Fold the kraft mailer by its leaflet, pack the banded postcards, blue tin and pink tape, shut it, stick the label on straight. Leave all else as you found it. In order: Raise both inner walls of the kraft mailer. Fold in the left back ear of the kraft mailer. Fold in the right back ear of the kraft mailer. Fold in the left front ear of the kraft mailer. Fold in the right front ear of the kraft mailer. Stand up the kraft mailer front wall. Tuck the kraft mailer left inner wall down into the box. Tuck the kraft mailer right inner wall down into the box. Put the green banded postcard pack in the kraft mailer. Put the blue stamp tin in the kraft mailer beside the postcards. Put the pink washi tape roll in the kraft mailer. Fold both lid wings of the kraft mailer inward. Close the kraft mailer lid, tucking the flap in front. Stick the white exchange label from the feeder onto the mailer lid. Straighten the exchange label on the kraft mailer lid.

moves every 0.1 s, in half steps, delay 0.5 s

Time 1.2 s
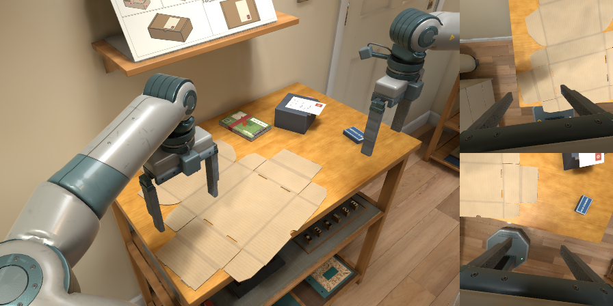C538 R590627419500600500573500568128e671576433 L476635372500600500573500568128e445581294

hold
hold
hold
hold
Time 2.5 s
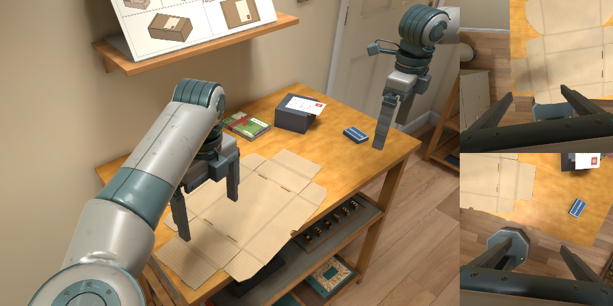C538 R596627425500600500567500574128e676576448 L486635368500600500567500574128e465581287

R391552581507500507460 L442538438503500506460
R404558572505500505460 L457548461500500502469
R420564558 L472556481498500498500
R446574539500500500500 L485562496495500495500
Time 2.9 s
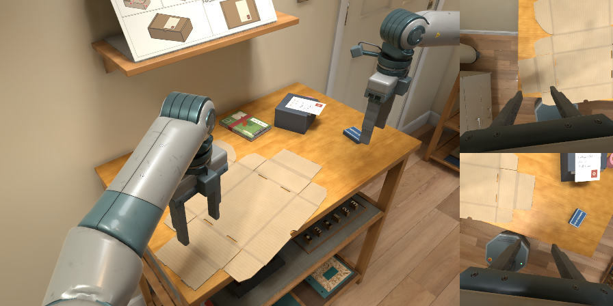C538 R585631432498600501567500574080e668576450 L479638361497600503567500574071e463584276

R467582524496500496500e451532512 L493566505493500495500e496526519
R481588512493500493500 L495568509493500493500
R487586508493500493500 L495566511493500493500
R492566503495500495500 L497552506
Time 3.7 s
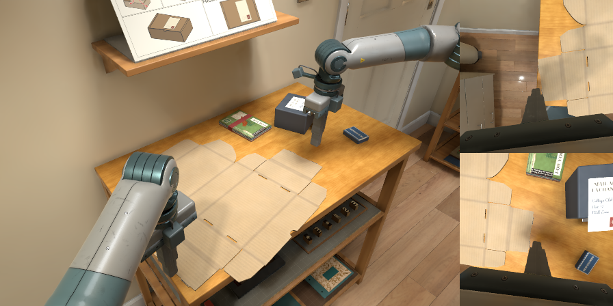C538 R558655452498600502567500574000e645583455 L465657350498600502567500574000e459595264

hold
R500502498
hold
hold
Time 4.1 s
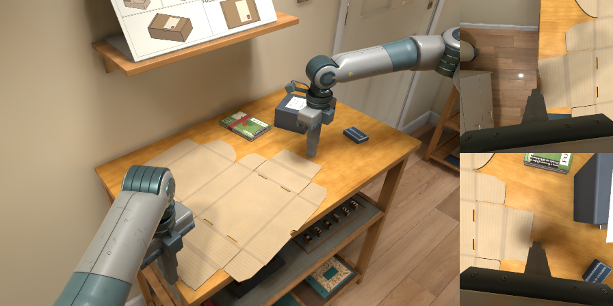C538 R557665453500600500567500574000e641588456 L465665351500600500567500574000e459599265

R493504489 L505502505
R484504482 L510504513
R482504480
L507502509
R493500491 L505498505
R493494491 L505492505
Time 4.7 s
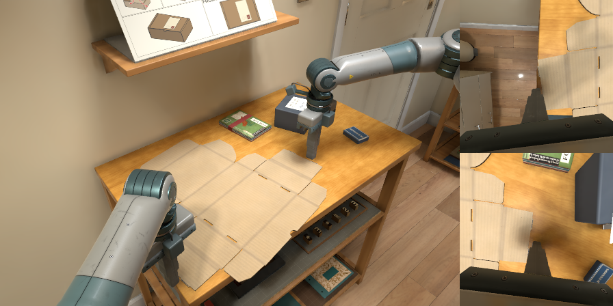C538 R557666453500600500567500574000e641588457 L465666351500600500567500574000e458600265

R489484489 L503484508
R485474490e481482494 L498472504
R478462486504500498500e467470490 L499462506498500502500
R472454481507500495500 L497454510493500507500
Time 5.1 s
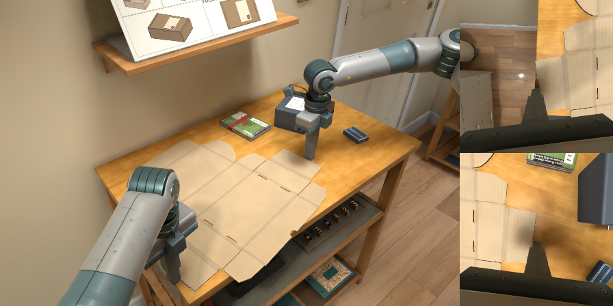C538 R556666451501600501567499574000e639588456 L466666352500600499567501574000e459600267

R463450476513500488500 L502452518487500512500
R456450471514500486500 L505450526484500516500
R450454466516498486500 L509452529484500516500
R452462465515498488500 L509462529486502514500
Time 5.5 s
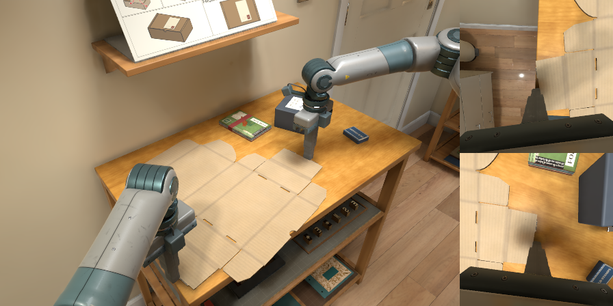C538 R554664451501600501567499574000e638587456 L465665352499600499567501574000e459599268

R467482478506498497500 L504482518496502504500
R489506495495500507500 L496504502507500495500
R512530515482500516500 L484528484518500486500
R525546525473500525500 L475542473525500477500e479548410
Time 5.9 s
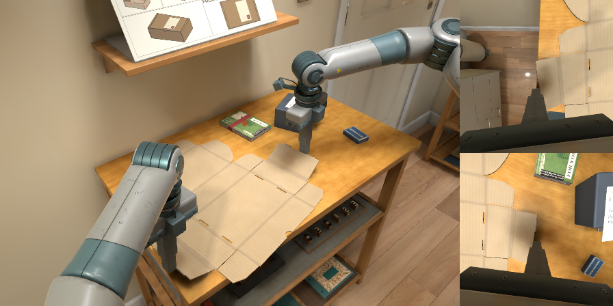C538 R550656448508599508567488573000e628580453 L464656354493599491566511574000e460593275

R527552527464500532500 L472550469534500468500e481558385
R523546524456500539500 L477542473542500461500
R520522520451500546500 L481522476549500456500
R518498516449500548500e617572517 L486498480553500454500
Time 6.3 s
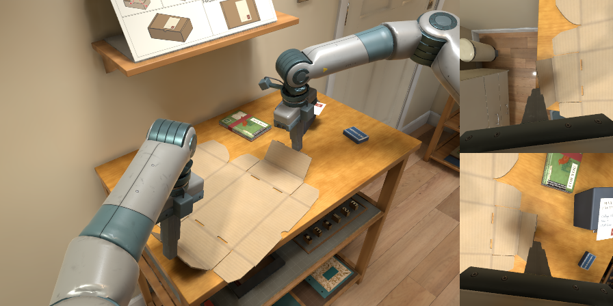C538 R544651445513598514566481573000e619576449 L464652357488598486566518573000e462590282

R511478507448500550500 L495480489555500451500
R500470496446502551540 L502470500555500451540
R488472487449502546540 L512470513551500454540
R484476482456500539540 L516476520545498458540
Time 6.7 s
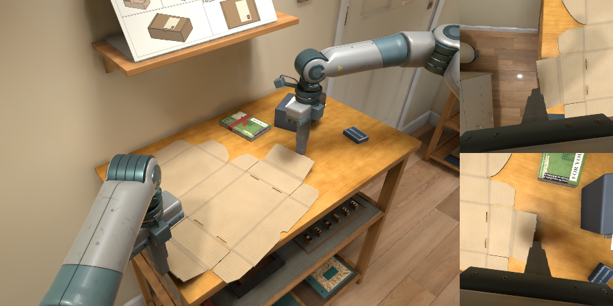C538 R548660450496600494567507574000e636587456 L460660352505600505567493574000e459598264

R486484486471500528531 L514484514531498472524e505528475
L509492507e503512490
hold
hold
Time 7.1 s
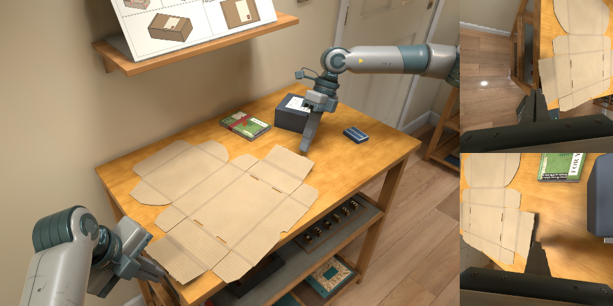C538 R550658451468588464559548565002e655599458 L458658350533588535559452565018e459610245

hold
hold
R502498498
hold
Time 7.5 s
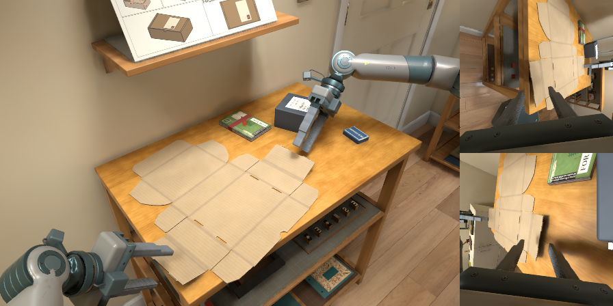C538 R548655449453571448548570553064e661607458 L460655353547571553547429553064e461616239

hold
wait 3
R502496498 L502496498
hold
hold
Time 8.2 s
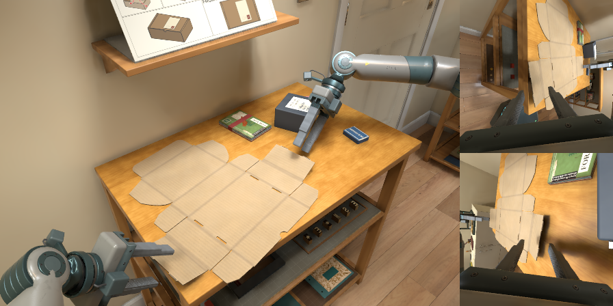C538 R548655449453571448548571552064e661607458 L461655353547571553547429552064e461616239

R502498498
L502498498
hold
R500500496 L504500500
R494512487 L511512511500502500500
R485522476 L523522522
R478522468 L530522529
R474512467 L532512531
R474496467 L530494529
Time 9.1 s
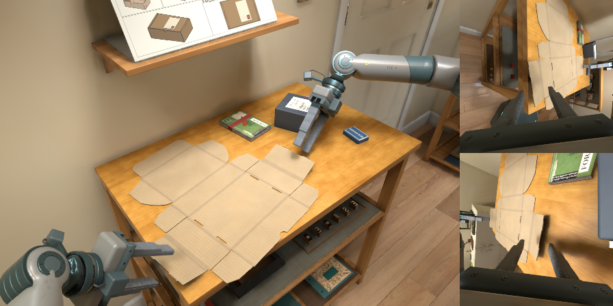C538 R548655449453571448548571552064e661607458 L461655353547571553547429552064e461616238

R476484469e474490503 L527484527500500502500
R481480476e482484500 L520480520
R490484487500502500480e488490501 L513484511500500500480e496494515
R502494500e496500500 L502492498
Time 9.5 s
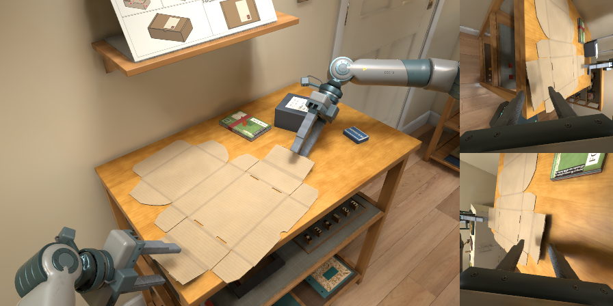C538 R545658445453571448548571552064e660608458 L464658357548571552548429552064e460617241

R509494507500500500477 L493494491500500500461
R509494507507500495500 L495494491493500507500
R502488500513500488496 L500488496487500514496
R500486496 L504486502489500511500
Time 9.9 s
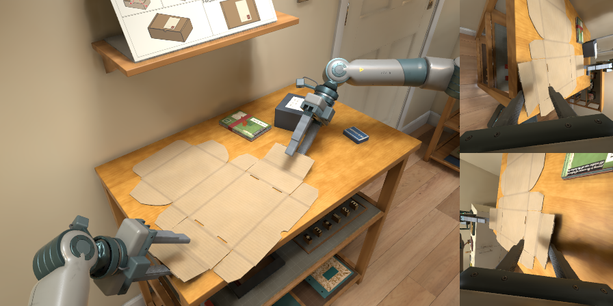C538 R541656440453571448548570553062e657607459 L468656361547571552548430552064e459617244

R500492496507500493480 L502494500493500507480
L502498500
hold
hold
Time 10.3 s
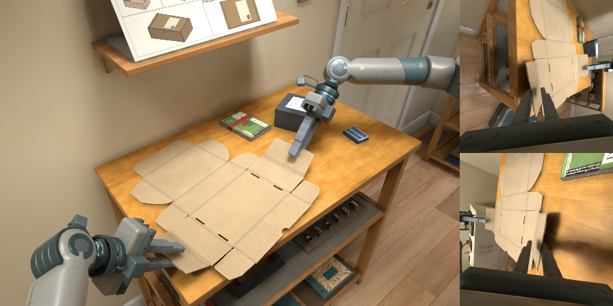C538 R542655441454573450549569554020e657606459 L468655360546573550549432554020e459616244

R502496500504500498500 L502496498496502504500
R497486492520500482500 L509486505480502518500
R488474483540498463500e414412490 L518474514460502537500
R479460472560498445500 L525460523440502555500
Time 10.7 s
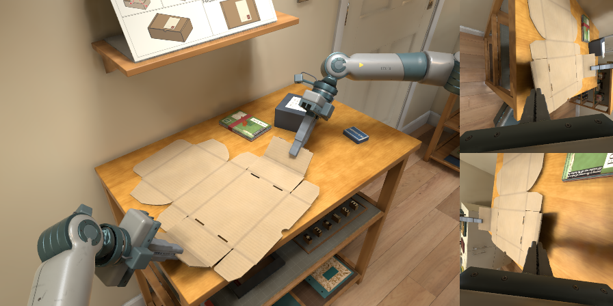C538 R541654441456576453552564556002e655603459 L468654361543577547551436557002e459613246

R470452467567498438500 L532454531433502562500e517370677
R465448462562500442500 L534448536438502558500e533376681
R463446460551500454500 L539446540449502548500e546396666
R465450456536500468500 L541450542466502534500e546426636
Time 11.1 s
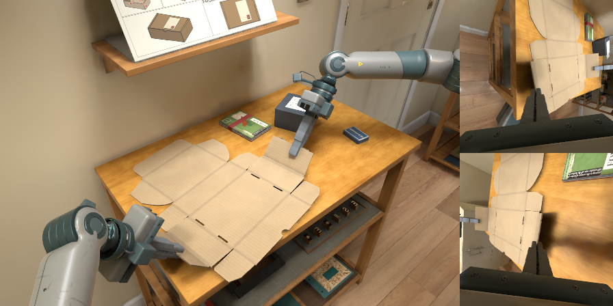C538 R541653440461582457555558560002e653601459 L469653361539582542555442561002e459611248

R462454454525500477500 L543454541476502523500e545444612
R462462454516500484500 L543464541486502516500
R463472456511500489500 L541472540489502511500
R472480465 L532482531
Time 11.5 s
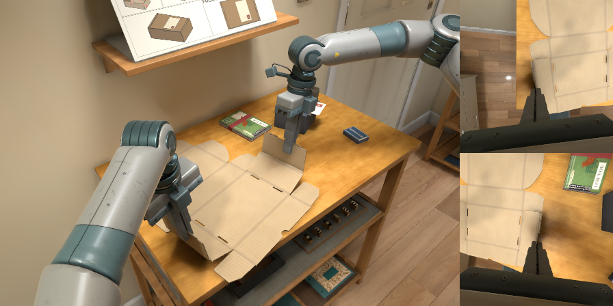C538 R535646435494600493567510573002e628578452 L473646367507600506567491574002e461591274

R483490476 L523488522
R493494489
hold
hold
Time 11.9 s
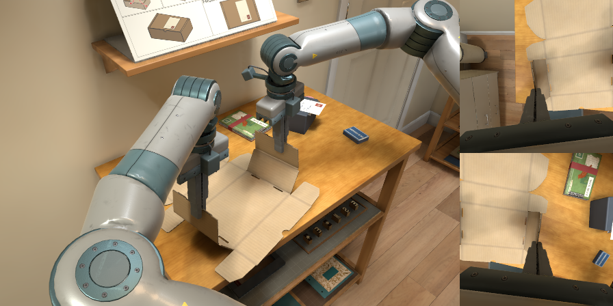C538 R529638427508599509567488574002e608566441 L480638374492599491567512574002e468579295

hold
R509504505487502510522 L495506491513502488522
R518510516478502519500 L486512480522502481500
R534510534478502519500 L467512462522500481500
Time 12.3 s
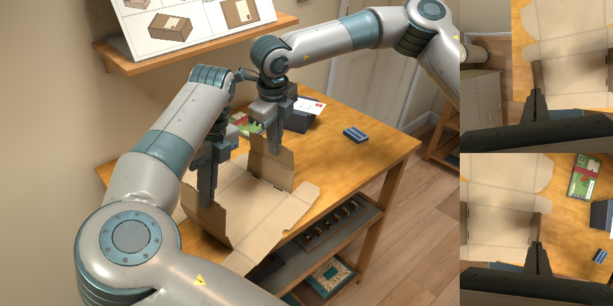C538 R526637424509599511566486573002e602564437 L484636378490599489566515573002e472576302

R546504549e573524540 L454502451
R549492559499500506500e564510527 L444490448506500499500
R536482566505500505500e548502517 L437480457505500505500
R490484572507500507500e505508505 L427482492507500507500
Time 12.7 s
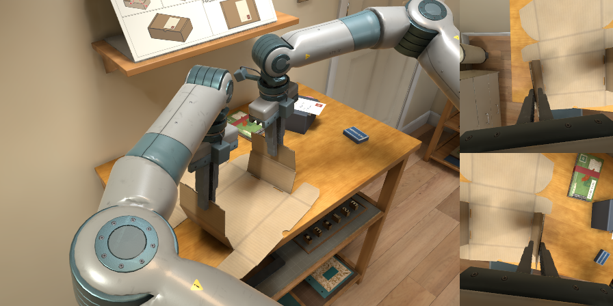C538 R526637424506600508567490574024e603565438 L483637377493599492567510573023e471577301

R440492575507500507500e455514493 L417490532507500507500
R405500580507500507500e420520483 L408500559505500505500
R394506575507500505476e404522475 L407504567505500505476
R403516552507500505500 L416508560505500507500
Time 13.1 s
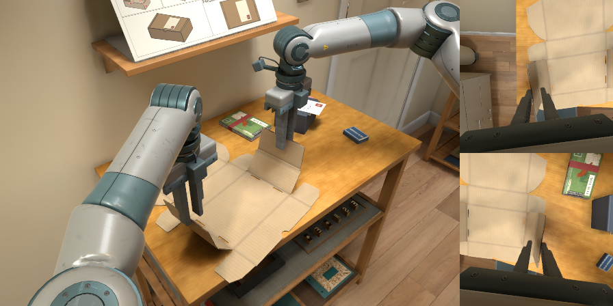C538 R533637433499600501568500574024e617569446 L475638369499600501567500574024e465582286

R416532520 L429518551
R429554480502500502500 L453542532
R438572453 L476566517500500502500e497538525
R444584436500500498500 L494588503498500498500e493542509
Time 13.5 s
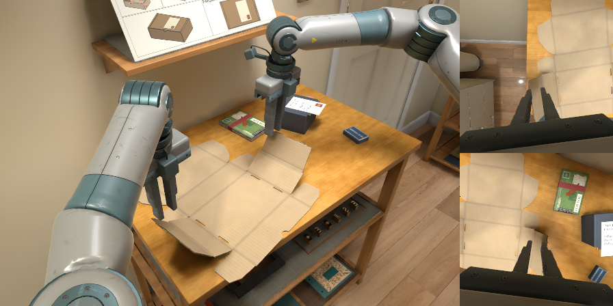C538 R523636447495600504568501574024e614571446 L460636375496600504568500574024e465582286

R448584432498500498500 L504596496
R449586429498500496500 L509598493498500496500
R454582433 L507594493498500496500
R468566451498500498500 L507576495
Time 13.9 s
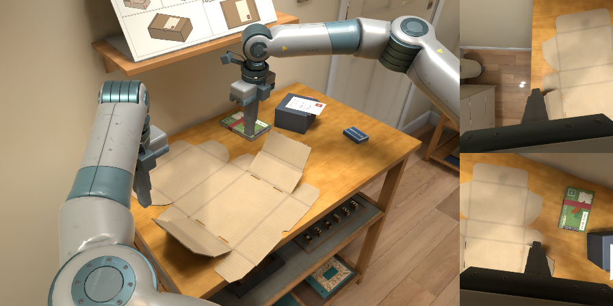C538 R508643449494600505568500574000e600575441 L448641383494600506568500574000e466585295

R485546476 L504550498
R499522494 L504522500
hold
hold
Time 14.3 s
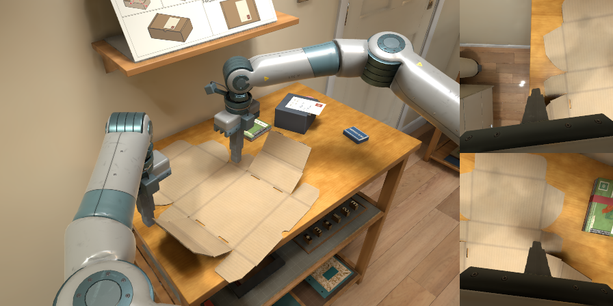C538 R499658438496600504568500574000e588583438 L448658382495600504568500574000e464593295

L520506512498498500500
L535506522
L537506524
L528504519502500498500
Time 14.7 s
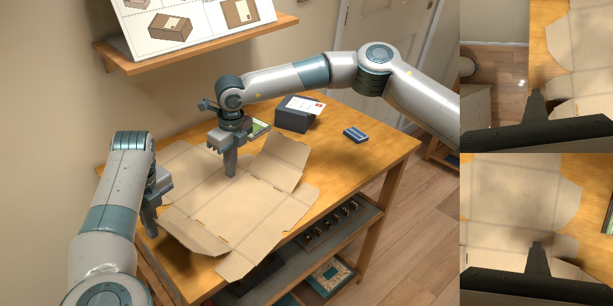C538 R496665433496600504568500574000e583587436 L449666382496600504568500574000e463599295

L515500510
L511494509505500495500
L511486509505500493500e502492500
L513476509507500493500e500490502
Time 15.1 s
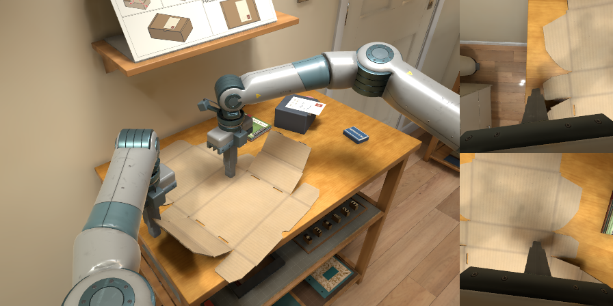C538 R496665433496600504568500574000e583588436 L451666383495600503567501574000e464599296

L514464513507500493500
L516458514509500493500
L523452522511500491500
L532450531513500488500
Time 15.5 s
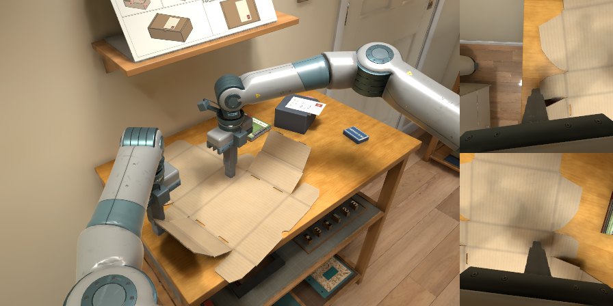C538 R496665433497600504568500574000e583588435 L452666384496600504567500575000e464599298

L544456545511500489500
L555468556509500491500
L562494567
L560512565e523506556
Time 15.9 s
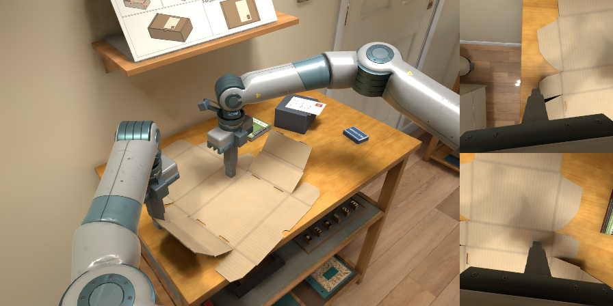C538 R496665434497600504568500574000e583588436 L453660386499600507567495574000e464597296

L553534558502500500500e521516556
L548550549e518524548
R504496502500498500500 L535556538e512534537
R511484509 L525550525e509530527
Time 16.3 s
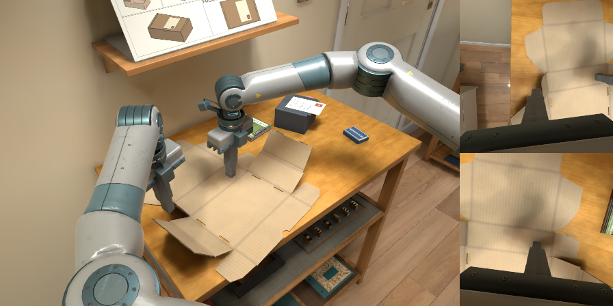C538 R496665433497600504568500574000e583588436 L460654393505599513566487574000e465595299

R536476536e532486518 L514530513
R564474567500498502500e561486537 L508512503
R585480591
R590492598
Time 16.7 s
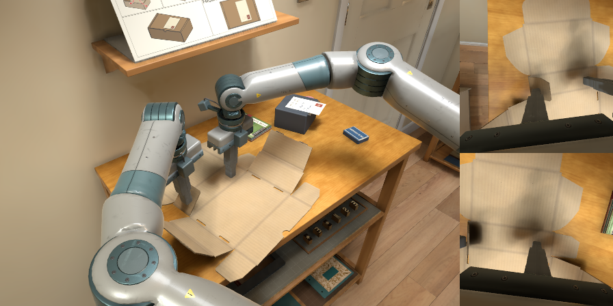C538 R496665433496600503568500574000e583588436 L469660403505599513566487574000e469597308

R583504593
R574512578
R550520551
R527524527
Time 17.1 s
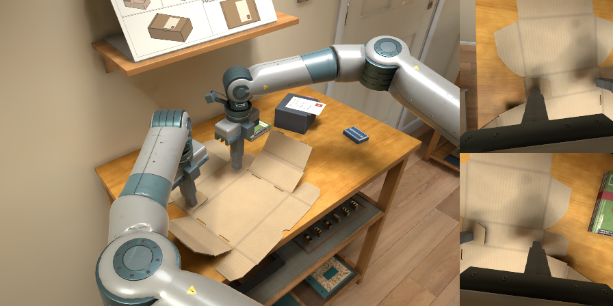C538 R502662441496600504567500575000e588585439 L471664405505599514566486574000e470599311

R507524505
R495520495
R486510482
R476508471
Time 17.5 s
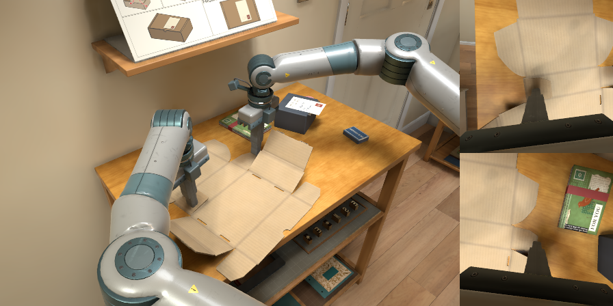C538 R516663456496600503566501575000e603586447 L471664405505599514566487574000e470600311

R474506471
R481506476e479500490
R484502480496500502500
R488496483495500505500
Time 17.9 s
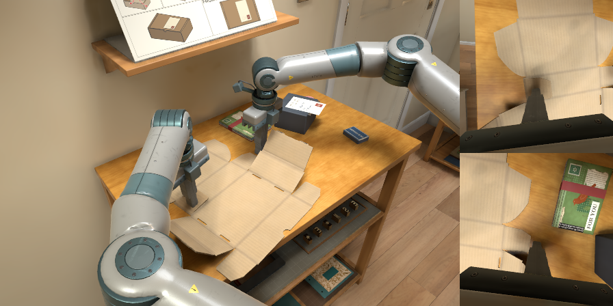C538 R518666458496600504566500575000e606588449 L471664405505599514566487574000e470600311

R488488483493500507500
R490476485
R488466483493498509500
R486458480491498509500
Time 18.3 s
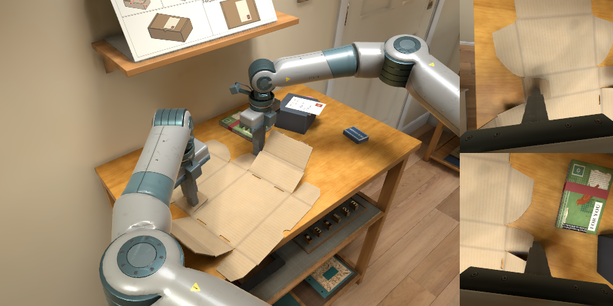C538 R517666457497600505567498574000e603588447 L472664406505599513566487574000e470600311

R479452474487500512500
R472450465487500512500
R460456452489498511500
R451470441491498509500
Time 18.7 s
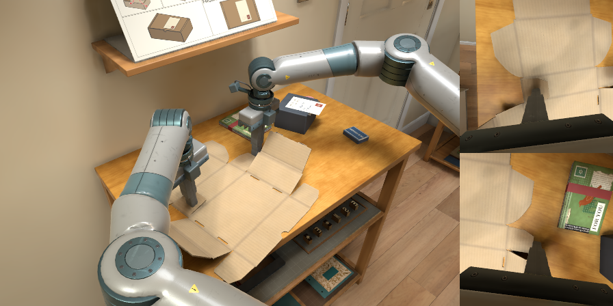C538 R515664455495600502567502574000e603587447 L471664405505599513566487574000e470599311

R442496430
R442516434
R447534440e443514474
R454550447
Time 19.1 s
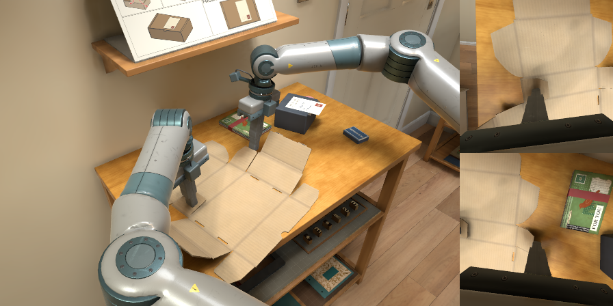C538 R513656452490599496567510574000e605585447 L471664405505599513566487574000e470599311

R467554460
R479550472
R490530485
hold
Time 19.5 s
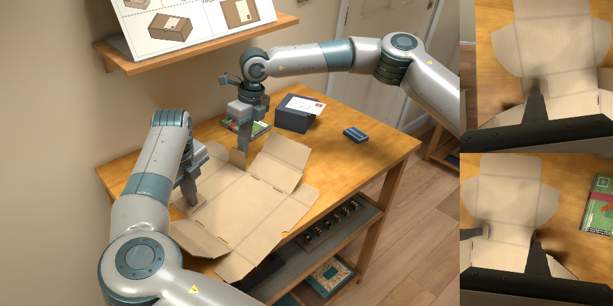C538 R503655441487599493566514574000e598585444 L471664405505599514566486574000e470599311

R500508496
R500508496
hold
R500502496500500500500 L502502500
